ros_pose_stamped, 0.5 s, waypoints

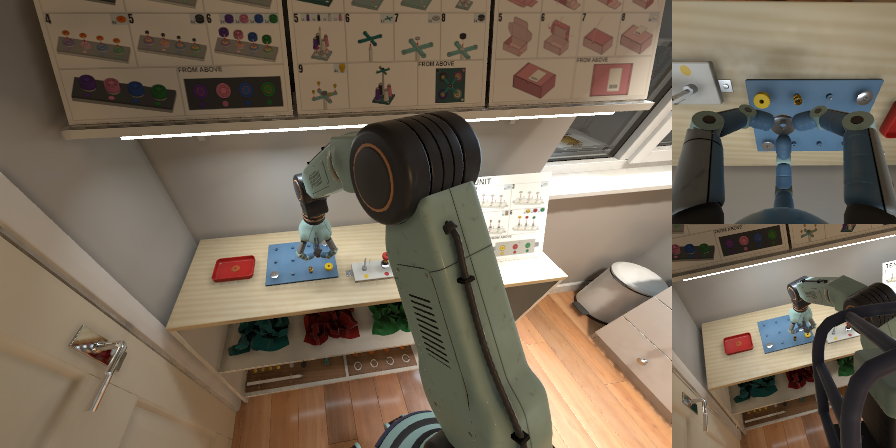R 513 24 101, 1 1 -100, 73 69 1, 22, tips 0 -20 132, 16 9 132, -16 9 132. Base. Head -25 42. Camera 48 175 666, 67 -31 -67, -42 -91 0
pose: {position: {x: 0.5133, y: 0.0243, z: 0.1013}, orientation: {x: 0.395, y: 0.918, z: 0.004, w: 0.002}}
gripper: {position: 0.0221}
thumb: {thumb_x: 0.0000, thumb_y: -0.0203, thumb_z: 0.1323}
index: {index_x: 0.0159, index_y: 0.0094, index_z: 0.1322}
middle: {middle_x: -0.0161, middle_y: 0.0088, middle_z: 0.1321}
base: {forward: 0.0000, left: 0.0000, turn_left: 0.000}
head: {pan: -0.435, tilt: 0.732}

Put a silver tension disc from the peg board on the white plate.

pose: {position: {x: 0.4593, y: -0.1169, z: 0.0887}, orientation: {x: 0.396, y: 0.918, z: 0.001, w: 0.001}}
gripper: {position: 0.0072}
thumb: {thumb_x: 0.0000, thumb_y: -0.0184, thumb_z: 0.1311}
index: {index_x: 0.0127, index_y: 0.0074, index_z: 0.1306}
middle: {middle_x: -0.0141, middle_y: 0.0079, middle_z: 0.1310}
base: {forward: 0.0000, left: -0.0001, turn_left: 0.000}
